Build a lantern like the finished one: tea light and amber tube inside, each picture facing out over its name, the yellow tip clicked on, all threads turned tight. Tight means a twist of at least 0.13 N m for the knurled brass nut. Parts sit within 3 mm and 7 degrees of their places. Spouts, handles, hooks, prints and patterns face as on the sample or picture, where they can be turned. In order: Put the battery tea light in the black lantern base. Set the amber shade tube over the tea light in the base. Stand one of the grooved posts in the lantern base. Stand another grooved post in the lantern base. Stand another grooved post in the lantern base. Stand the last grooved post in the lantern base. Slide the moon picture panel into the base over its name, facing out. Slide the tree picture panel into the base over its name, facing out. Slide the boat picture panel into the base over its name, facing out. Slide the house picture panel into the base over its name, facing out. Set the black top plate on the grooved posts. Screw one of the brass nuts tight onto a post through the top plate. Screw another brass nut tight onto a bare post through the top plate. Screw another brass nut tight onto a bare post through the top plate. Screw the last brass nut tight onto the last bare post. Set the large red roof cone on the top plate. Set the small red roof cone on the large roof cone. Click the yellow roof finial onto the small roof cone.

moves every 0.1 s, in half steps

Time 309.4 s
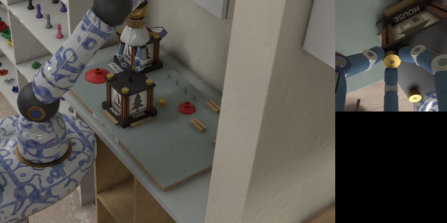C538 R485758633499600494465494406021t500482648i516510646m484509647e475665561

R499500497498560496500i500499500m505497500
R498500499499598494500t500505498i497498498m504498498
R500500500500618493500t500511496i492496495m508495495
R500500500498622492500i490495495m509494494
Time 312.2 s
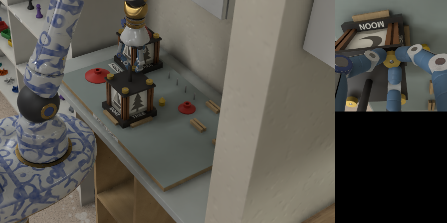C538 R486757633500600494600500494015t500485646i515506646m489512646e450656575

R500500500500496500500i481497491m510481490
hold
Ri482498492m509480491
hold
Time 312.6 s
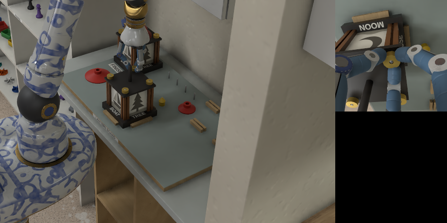C538 R486757633500600493600500492015t500485646i514506646m488512647e450656575

hold
R501500498500518500500t500516491i482499491m510480490
R501500498499536497500
R500500500499544497500t500515492i481498491m515487490
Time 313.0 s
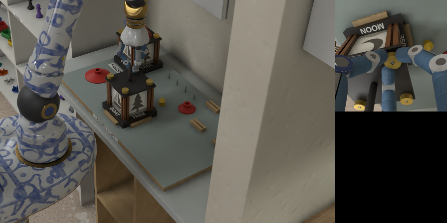C538 R486757633500600494597499477014t500487645i514507645m483503646e449656575

R501498498499544497500m517489490
R502498497499544497500t500511495i482497492m518500493
R503500495499540497500i483495492m515507496
R503504495498526499500t500506497i485494493m512505496
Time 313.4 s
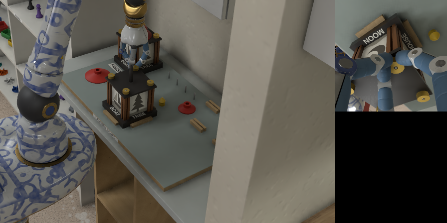C538 R485757633500600494587497450005t500494643i511508644m490495642e448656576

Ri486495493m512504495
hold
hold
R503502495500490500500t500503499i492498497m506500498
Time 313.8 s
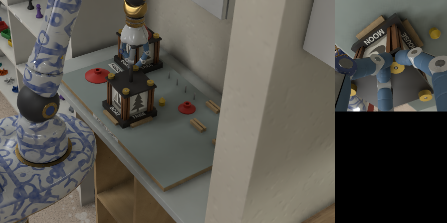C538 R485757633500600494586497448005t500494643i511508644m489495642e448656576

R506500499501474503500t500500501i499500500m500500501
R506500499499438504500t500499500i501500500m499501500
R504502498501410506500t500499499i502501500
R504502498501430503500t500499499i502501500m499504500
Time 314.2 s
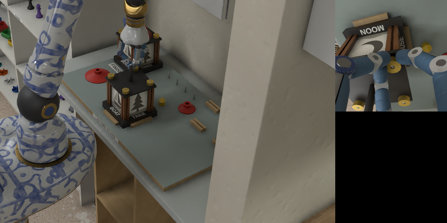C538 R485757634500600494600500492011t500490644i512509645m487491641e450656575

Rt500499499i503502500m498505501
R505500496500494500500t500498499m496507502
Ri501500500m496507503
R504500498t500500499i499500500m497508503
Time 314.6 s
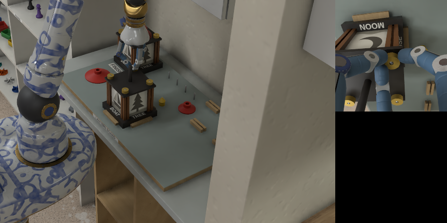C538 R486757633500600494600500497016t500486644i515510645m484496642e450656575

Rt500501499m498507502
R503502499t500495503i502500502m501515505
R503502495500500500500i500498502m503512505
R504502493500504500500i499498501m499513504
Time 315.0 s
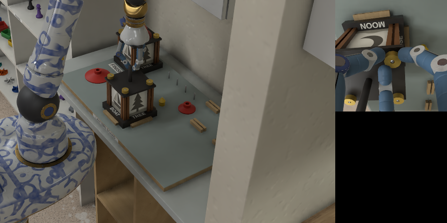C538 R486756633500600493600500496019t500482646i516509647m484503645e450656575

R505504496500508500500t500498501i497497500m498511503
R503502499500514500500t500503499i496498498m504501499
R500500500501524498500t500508497i492496496m510495496
R501500498499534497500
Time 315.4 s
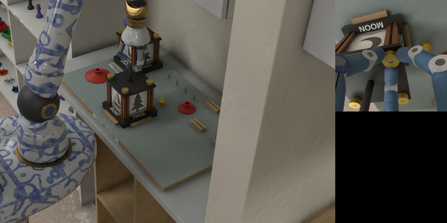C538 R486757633500600494599499483017t500483646i514507646m486509646e450656575

R501498498499540497500m506496497
R500498500499542497500i491496495m507495496
R500500500499544497500t500508497i489497495m508494496
R500500500499542497500i488498495m507493496
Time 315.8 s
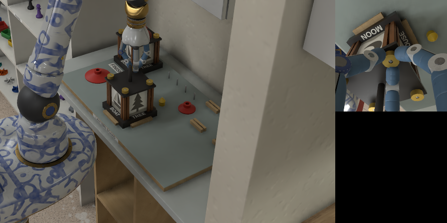C538 R487757633500600494589497454016t500484646i515505646m487510646e449656576

R501498498499542497500m507492496
R499498497499542497500t500507496i487499494m507490495
R499500497499544497500t500509495i485499493m508488494
R500500500499540497500t500510495i483499493m508487494
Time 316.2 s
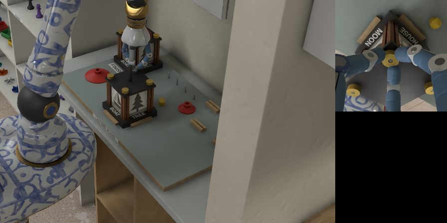C538 R487757632500600494571496429015t500483646i514506646m490511645e448656576

R500498500499530497500t500512495i483497493
R500498500501522498500m506485494
R500500500500516500500i484498492
R498500499500514500500
